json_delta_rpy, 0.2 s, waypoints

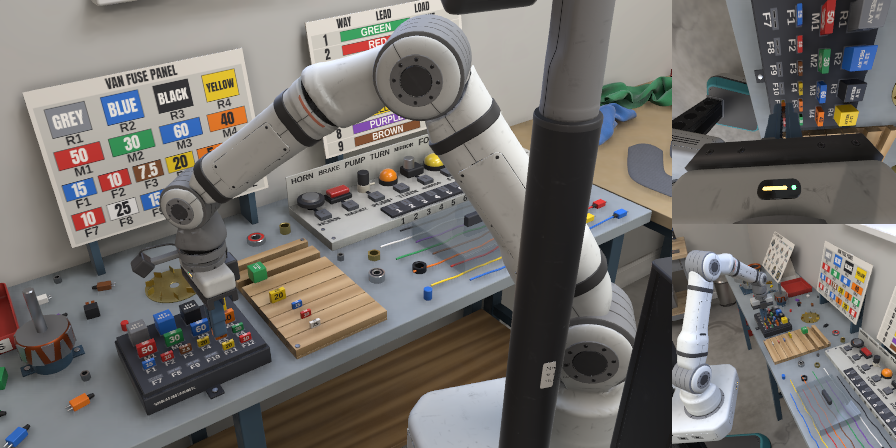R 300 473 88, -1 -1 -100, 94 34 -1, 4. Camera -521 417 725, 85 -14 -50, -20 -98 -5

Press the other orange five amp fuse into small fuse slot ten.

{"arm": {"position": {"x": -8.5, "y": 15.9, "z": -16.2}, "rotation": {"roll": 0.4, "pitch": 0.0, "yaw": 0.0}, "grip": 0.00}}
